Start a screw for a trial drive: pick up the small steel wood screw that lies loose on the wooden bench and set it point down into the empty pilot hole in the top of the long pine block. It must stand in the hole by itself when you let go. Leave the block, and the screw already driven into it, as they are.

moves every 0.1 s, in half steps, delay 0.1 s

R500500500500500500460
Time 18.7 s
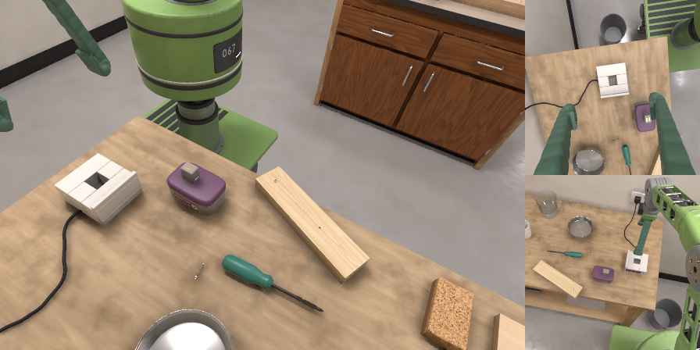C550 R430574350500600500551500586140e447455438

R510500493500494500460
R524502481499484498460
R545504464498470496500
R566506449497456495460
R583508437498446492460
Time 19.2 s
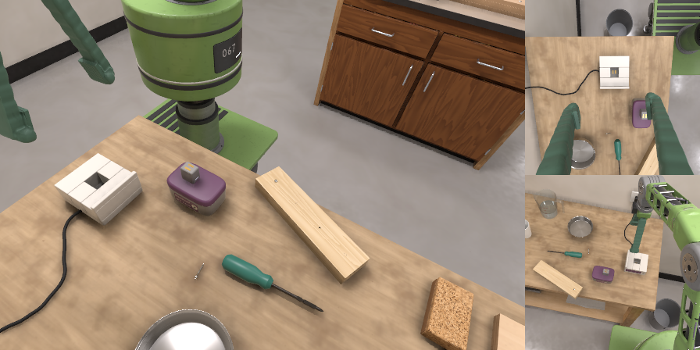C550 R438575344502600500535500594123e448457435

R592510428498440492460
R595516426498436492460
R596522428498436492460
R590538433499436489460
R581558438501436488460
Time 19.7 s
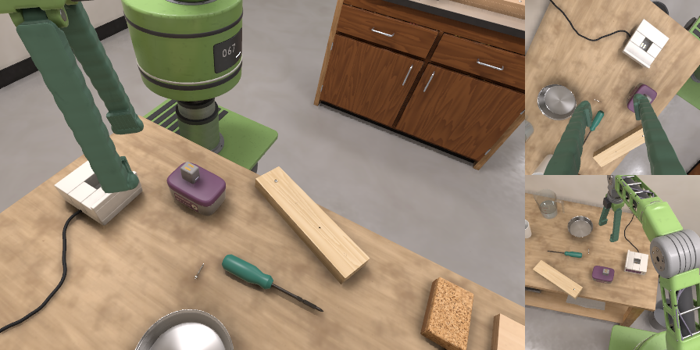C550 R463579325508600503476499597078e456471418

R566580448502438490460
R549600463501438493460
R532612475503436492465
R521618483503436492500
R513616487504442494500
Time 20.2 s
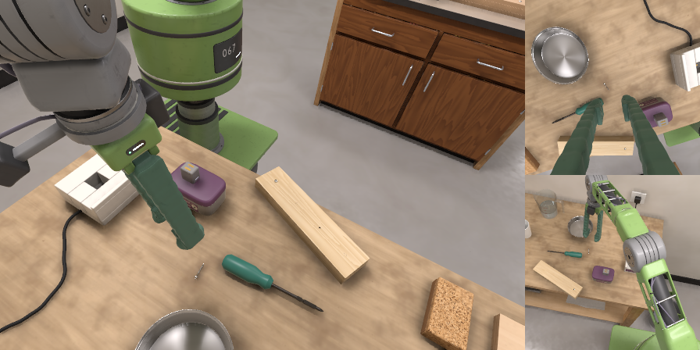C550 R478605314510598514424498565033e463500398

R509604491503448496500
R505588493501464497500
R506570495499486498500
R504548496
R503530496
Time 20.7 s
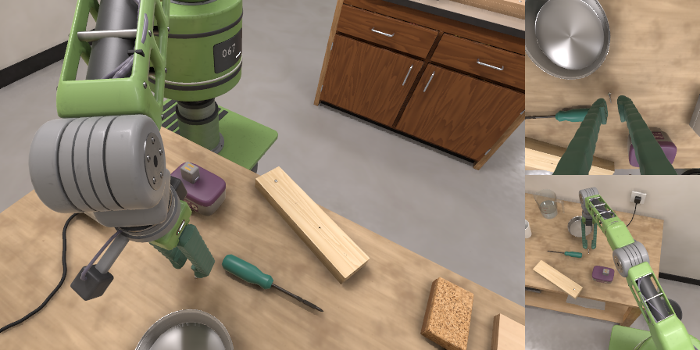C550 R480628312507598520407499536021e466528390

R501516497
hold
hold
R498516501500504500495
R496532502500508500500
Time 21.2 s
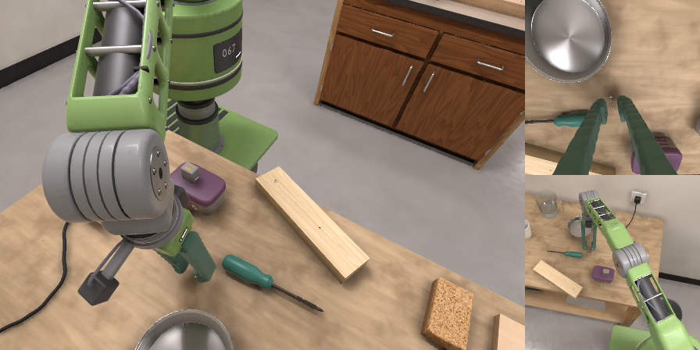C550 R480633312507598519407500537021e466530389

R498532501500508500500
R500520500
R496512502
R494506501
hold
